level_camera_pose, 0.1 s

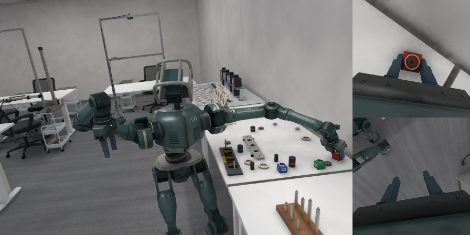R -310 421 918, 1 100 0, -19 0 -98, 56. L 802 720 1232, 47 85 23, 43 0 -90, 40. Base. Camera 747, -3 32 95, 99 11 0
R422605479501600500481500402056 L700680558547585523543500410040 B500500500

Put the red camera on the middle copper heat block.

L700680558547585523543500410029
